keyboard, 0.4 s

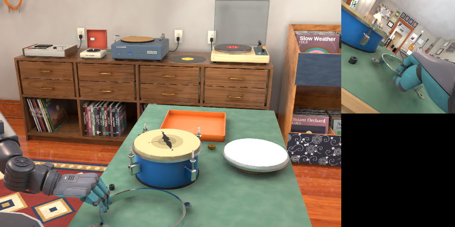R -175 560 818, 56 83 7, 83 -55 -5, 0, tips 16 40 120, 21 58 122, 4 51 122, -12 51 118, -27 61 107. Base. Camera 592, 0 35 94, 100 0 0

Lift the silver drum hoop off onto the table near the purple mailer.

> d1 f11 j1 thumb -6 -40 36 index 1 27 15 middle -1 15 9 ring 0 5 2 little 0 1 0
